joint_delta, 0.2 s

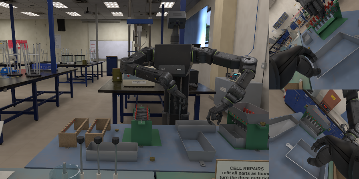R joints 77 12 -101 93 99 -46 -38, 386 119 233, 0 0 -100, -35 94 0, 26, tips 13 20 104, 20 59 105, 5 59 105, -8 34 55, -18 33 50. L joints 64 69 -90 89 120 -46 -71, 469 323 188, 0 0 -100, -35 94 0, 26, tips 12 -20 104, 20 -59 105, 5 -59 105, -9 -34 55, -18 -33 50. Torso joints 912. Base. Camera 1673 333 562, -91 -37 -17, -37 93 1

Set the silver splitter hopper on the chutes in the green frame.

R422473464415483546429501t500500500i500499500m500500500r500500501l500500500 L421389517327556519380501t500500500i500500500m500500500r500500500l501500499 B500500500
